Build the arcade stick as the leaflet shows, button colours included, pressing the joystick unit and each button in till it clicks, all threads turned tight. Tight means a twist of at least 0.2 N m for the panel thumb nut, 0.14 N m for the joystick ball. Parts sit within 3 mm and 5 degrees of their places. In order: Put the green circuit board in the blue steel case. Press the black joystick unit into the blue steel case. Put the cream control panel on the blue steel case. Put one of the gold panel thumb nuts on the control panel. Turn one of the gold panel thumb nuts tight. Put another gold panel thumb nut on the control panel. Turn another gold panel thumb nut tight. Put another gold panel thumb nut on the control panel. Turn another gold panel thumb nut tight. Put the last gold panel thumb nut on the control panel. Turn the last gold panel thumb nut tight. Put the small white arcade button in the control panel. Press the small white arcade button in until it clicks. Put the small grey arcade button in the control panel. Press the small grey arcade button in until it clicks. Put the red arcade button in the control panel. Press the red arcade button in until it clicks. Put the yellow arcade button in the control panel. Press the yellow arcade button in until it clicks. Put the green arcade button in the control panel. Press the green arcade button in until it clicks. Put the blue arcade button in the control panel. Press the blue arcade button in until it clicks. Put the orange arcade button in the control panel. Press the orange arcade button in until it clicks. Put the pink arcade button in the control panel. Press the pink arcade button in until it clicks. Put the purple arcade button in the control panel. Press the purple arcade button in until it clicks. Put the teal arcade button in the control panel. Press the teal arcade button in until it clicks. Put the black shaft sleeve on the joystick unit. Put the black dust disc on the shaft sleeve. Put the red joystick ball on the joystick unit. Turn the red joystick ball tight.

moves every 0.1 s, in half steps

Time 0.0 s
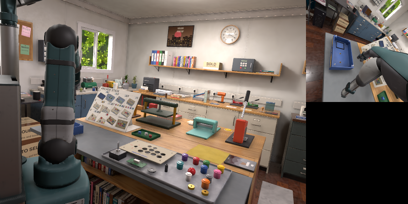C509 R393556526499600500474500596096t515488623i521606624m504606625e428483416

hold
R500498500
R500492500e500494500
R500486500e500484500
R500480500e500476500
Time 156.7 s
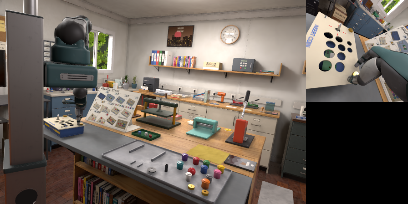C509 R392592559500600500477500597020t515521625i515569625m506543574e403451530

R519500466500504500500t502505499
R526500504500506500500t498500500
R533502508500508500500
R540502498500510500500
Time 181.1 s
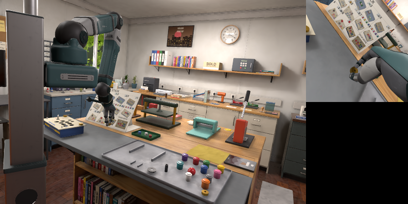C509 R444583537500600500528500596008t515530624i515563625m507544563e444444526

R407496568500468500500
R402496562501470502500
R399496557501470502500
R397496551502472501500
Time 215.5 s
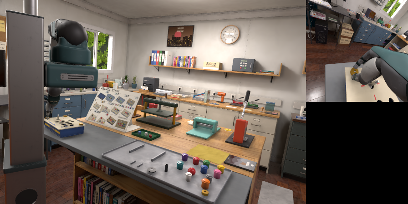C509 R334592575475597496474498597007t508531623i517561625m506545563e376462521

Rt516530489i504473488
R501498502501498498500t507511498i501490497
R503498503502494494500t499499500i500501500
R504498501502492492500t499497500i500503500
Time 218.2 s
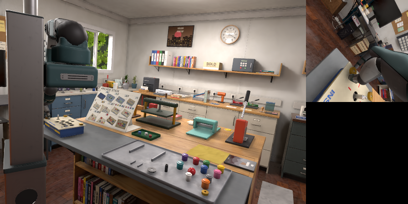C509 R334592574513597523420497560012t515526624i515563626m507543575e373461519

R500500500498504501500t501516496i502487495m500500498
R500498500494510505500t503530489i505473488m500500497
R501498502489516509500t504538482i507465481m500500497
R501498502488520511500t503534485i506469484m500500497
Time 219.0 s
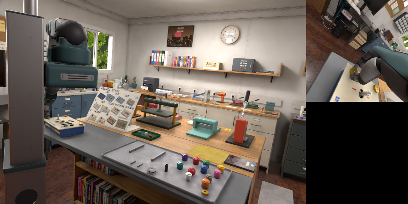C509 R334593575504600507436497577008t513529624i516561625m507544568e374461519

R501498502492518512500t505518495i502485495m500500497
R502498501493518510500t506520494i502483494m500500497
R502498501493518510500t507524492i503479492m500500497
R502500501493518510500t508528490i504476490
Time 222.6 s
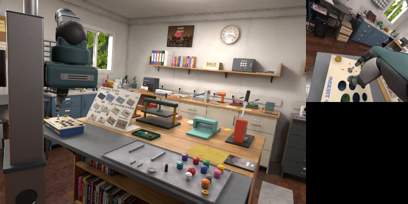C509 R355581570487599499470497595022t515521624i515573625m506544575e385446521

R611504479500518500500
R611504479498520499500
R611504479498520499500
R612504475501522498500
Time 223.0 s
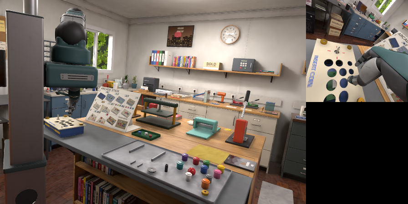C509 R379582566487599501485497599022t515521624i515573625m506544575e396444525

R611504471501522498500
R608504466499522498500
R608504461499522498500
R605504456501524498500
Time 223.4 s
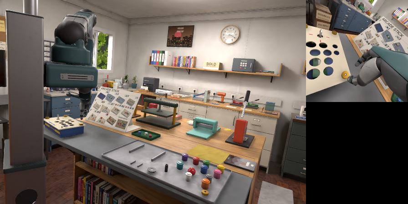C509 R401582558488599503501497600022t515521624i515573625m506544575e409443528

R602504451500524500500
R601504449499524498500
R598504444499526498500
R596504437499526498500
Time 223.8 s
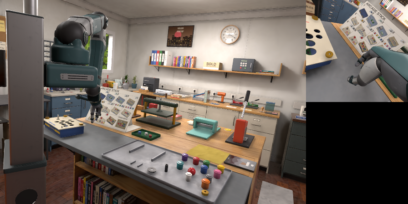C509 R422583547489599505520497598022t515521624i515573625m506544575e424445529

R593504432499528498500
R590504429499528498500
R587502426499530498500
R585502425499530498500
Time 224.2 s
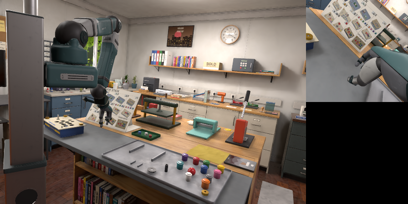C509 R440584531491599506541498591022t515521624i515573625m506544575e442448528

R584504423499532498500
R584504421499536498500
R584504423499536498500
R581502424499538498500
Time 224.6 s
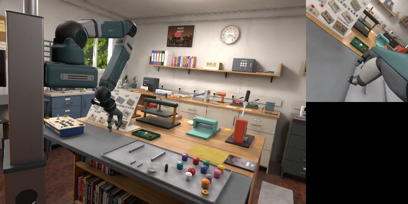C509 R458584515494600507563498578022t515521624i515573625m506544575e463453521

R579502424496538499500
R579504425496538499500
R579504425499538498500
R579502425499538498500
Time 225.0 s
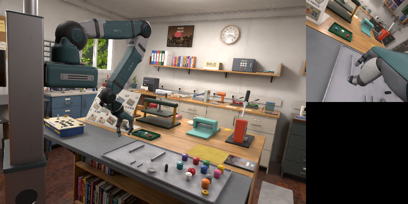C509 R474585500497600507582498557022t515521624i515573625m506544575e483455506

R579502425496538499500
R581502424496538499500
R584502421496536499500
R582502420496536499500
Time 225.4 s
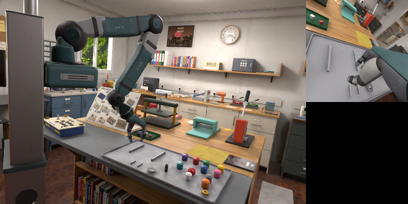C509 R491585484499600506595499532022t515521624i515573625m506544575e496452485

R582502420498534499500
R582502420496530499500
R585502419496528499500
R583502418498526499500
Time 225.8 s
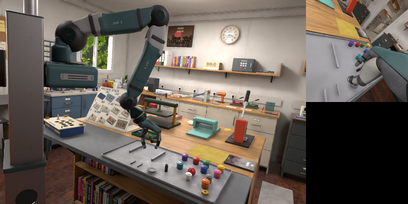C509 R509586468500600505600499510022t515521624i515573625m506544575e501449465

R581502418498524499500
R581502418498522499500
R581502418498520501500
R580502420498518501500
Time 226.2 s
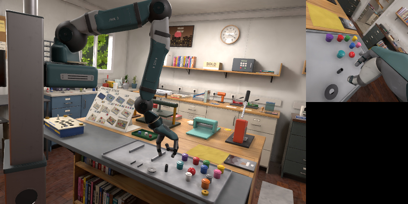C509 R526587451500600503600500493022t515521624i515573625m506544575e502446450

R579500419498516499500
R579500419496514499500
R580502420498514499500
R578502421498512499500
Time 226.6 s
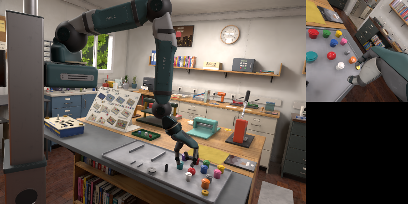C509 R544587435500600502598500482022t515521624i515573625m506544575e501447439

R575504422498510501500
R567514430498508501500
R554524445498506499500
R534536464499504498500
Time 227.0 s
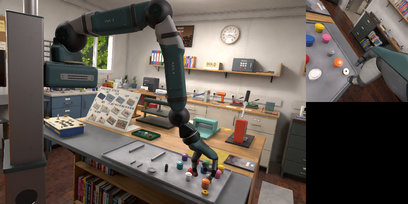C509 R557591422499600500597501477022t515521624i515573625m506544575e502453432

R516540482
R504526493
R501508498500500500500
hold
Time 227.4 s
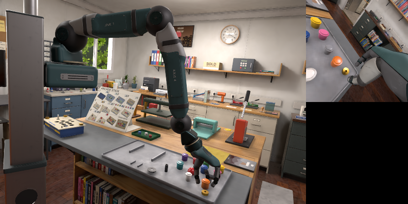C509 R559596420499600500597501476022t515521624i515573625m506544575e503459430

hold
R505504506494490500500
R507506511487480500500
R509508513485474502500
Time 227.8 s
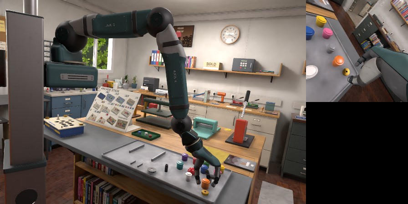C509 R560597422499600494599500486022t515521624i515573625m506544575e504460431

R509510511485476502500
R506518508489484501500
R503524505496492501500
R501526502
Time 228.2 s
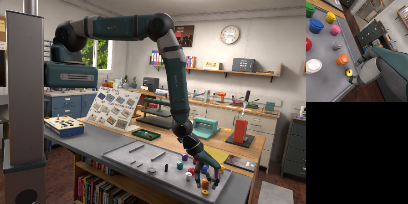C509 R561601423499599487600501496022t515521624i515573625m506544575e505464433

R500526500t500505500i500496500
R500526500
R499524502t500505500i500496500
R499516502t500505500i500496500
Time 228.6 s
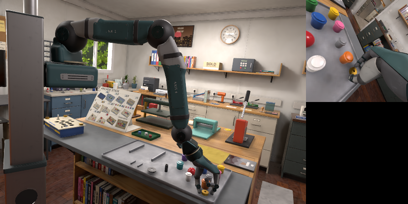C509 R561606423499599487600501496016t515525624i516570625m506543575e505469433

Rt500504500i500496500
Rt500505500i500496500
Rt500505500i500496500
Rt500505500i500496500
Rt500501500i500498500
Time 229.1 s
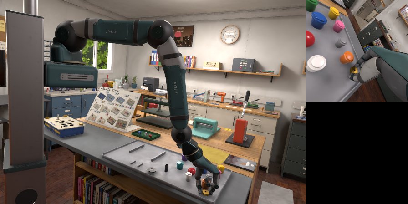C509 R561606423499599487600500496011t515529625i516565625m506543575e505470433

Rt500507498i500495499m500500499
Rt501512496i501489497m500500497
Rt502517495i502485495
Rm500500497
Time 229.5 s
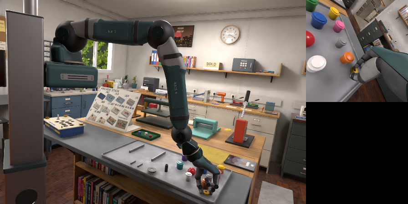C509 R561606423499599487600500496008t515531624i515564625m506544572e505470433

R498498499t502516495i503484495m500500497
R498482499m500500497
R500460500m500500497
R497434503
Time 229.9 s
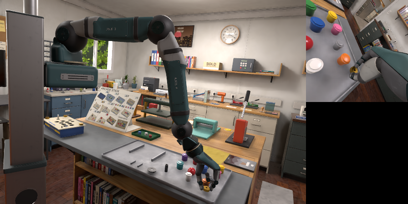C509 R560600423499599487600500496007t515531624i516564625m507544568e505466433

R488420511500498500500m500500497
R467428532500494500500
R447446553499492502500m500500497
R432468565499488502500
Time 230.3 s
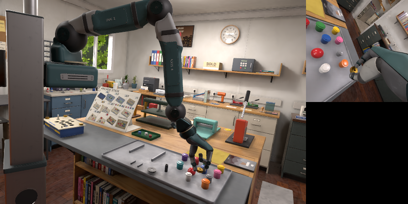C509 R552586431500599487600500501007t515531624i516564625m507544565e502450436

R424488573500486500500m500501497
R423498575500486500500
R423498575501484502500
R423498575501484502500
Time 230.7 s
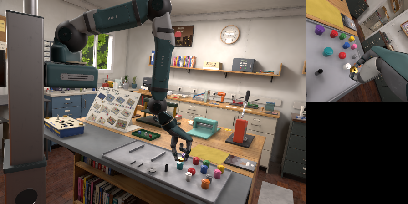C509 R535585447501599487599500512008t515531624i516564625m507545563e501445445

R423498577500482500500
R423498577500480500500
R425498578500478500500
R425498578500476500500
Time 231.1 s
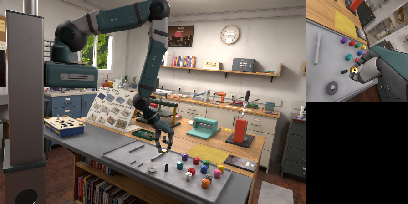C509 R519585462504599487596500528008t515531624i516564625m507545563e501444457

R422498579501476502500
R422498579501474502500
R423498577500470500500
R423498577500468500500
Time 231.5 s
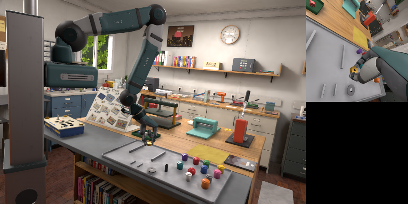C509 R502584478506599488588500547008t515531624i516564625m507545563e499446473

R422498579502468501500
R420498578502466501500
R421498576502464501500
R423498575502464501500
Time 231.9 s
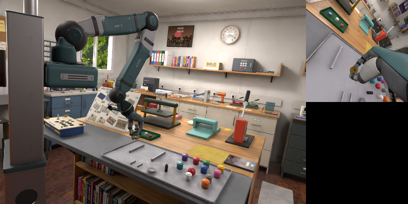C509 R488584492508599490576500566008t515531624i516564625m507545563e491448492

R426498574502464501500
R426498572500464500500
R426498572500462500500
R426498572502464501500
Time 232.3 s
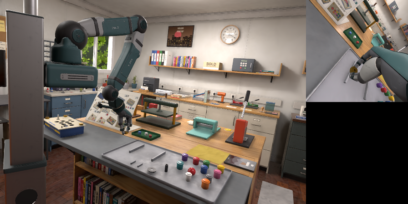C509 R470583508511599493552500586008t515531624i516564625m507545563e477449509

R426496572501464502500
R424496573499464502500
R422496573500464500500
R419498574502464501500
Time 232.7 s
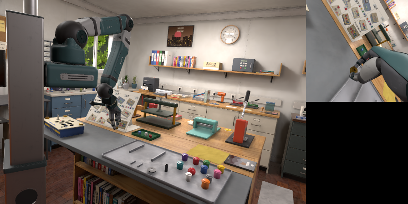C509 R455582523512599496527500596008t515531624i516564625m507545563e459446521

R420498578502466501500
R418496578500466500500
R418496578500468500500
R419496576501472502500t503515496
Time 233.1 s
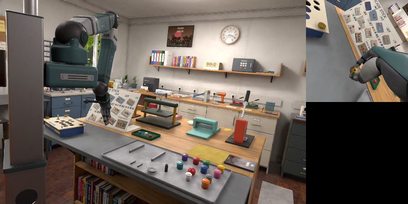C509 R438582540513599499503500600008t515531624i516564625m507545563e440443527

R419496574501474502500
R416496571500474500500
R412496565500474500500
R405494551502474501500
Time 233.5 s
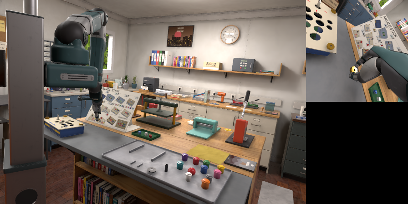C509 R420581554513599502483500599008t516531625i516564625m507545563e424441528

R398494532502474501500
R395494502499474502500
R394496477499474502500
R401496454502472501500
